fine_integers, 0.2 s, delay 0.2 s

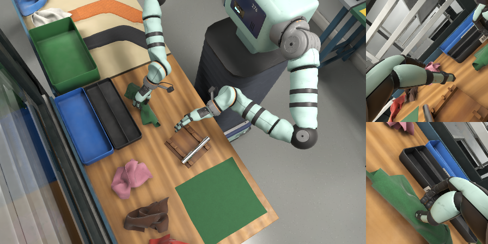R 545 19 838, 0 0 -100, 99 14 0, 15, tips 13 26 104, 18 54 105, 3 53 106. L 443 219 917, 41 -1 -91, -91 0 -41, 61, tips 51 -24 101, 18 -95 102, 4 -100 103. Base. Camera 751 552 1938, -27 -31 -91, -87 49 8
54472,1943,83781,20570,23735,-9,1532,1282,2554,10404,1776,5356,10504,340,5336,10554,44287,21882,91712,-19917,19897,-4448,6061,5085,-2448,10115,1818,-9521,10167,374,-10017,10329,0,0,0

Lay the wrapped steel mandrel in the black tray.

54470,1943,83785,20570,23735,-10,1564,1292,2526,10408,1775,5417,10507,343,5383,10536,44290,21884,91719,-19920,19898,-4448,8060,1530,1075,10317,1793,-8933,10426,373,-8955,10568,24,-1,0
